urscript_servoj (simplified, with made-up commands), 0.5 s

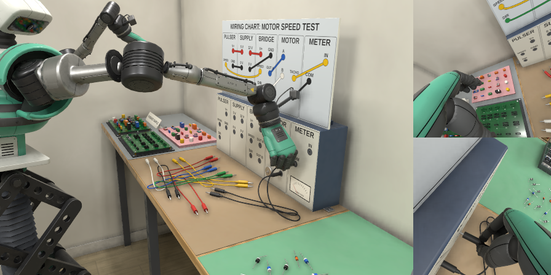R joints -57 117 34 55 100 -62 103, 523 -646 116, 31 25 -92, -27 -90 -34, 0, tips 12 44 122, 17 51 124, 6 45 63, -10 43 56, -22 42 51. L joints 92 9 -55 97 47 -115 65, 485 -38 355, 1 0 -100, -100 0 -1, 96, tips 15 12 123, 21 -106 124, 4 -106 125, -13 -107 122, -28 -104 102. Torso joints 253. Base. Camera -292 -1152 510, 67 67 -31, 70 -71 -1
right: servoj([-1.0035, 2.0507, 0.5930, 0.9574, 1.7447, -1.0762, 1.7896])
right: rq_move(255)
right: set_thumb([0.012, 0.044, 0.122])
right: set_index([0.017, 0.051, 0.124])
right: set_middle([0.006, 0.045, 0.063])
right: set_ring([-0.010, 0.043, 0.056])
right: set_little([-0.022, 0.042, 0.051])
left: servoj([1.5971, 0.1624, -0.9583, 1.6987, 0.8281, -1.9998, 1.1327])
left: rq_move(0)
left: set_thumb([0.015, 0.012, 0.123])
left: set_index([0.021, -0.106, 0.124])
left: set_middle([0.004, -0.106, 0.125])
left: set_ring([-0.013, -0.107, 0.122])
left: set_little([-0.028, -0.104, 0.102])
set_torso([0.253])
set_base([0.000, 0.000, 0.0000])

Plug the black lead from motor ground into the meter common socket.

right: servoj([-0.9011, 1.9862, 0.5644, 1.0540, 1.6700, -1.0846, 1.8203])
right: rq_move(227)
right: set_thumb([0.015, 0.030, 0.124])
right: set_index([0.015, 0.066, 0.125])
right: set_middle([0.007, 0.044, 0.073])
right: set_ring([-0.010, 0.041, 0.065])
right: set_little([-0.022, 0.040, 0.058])
left: servoj([1.5969, 0.1626, -0.9581, 1.7021, 0.8283, -2.0019, 1.1348])
set_base([0.001, 0.000, 0.0025])
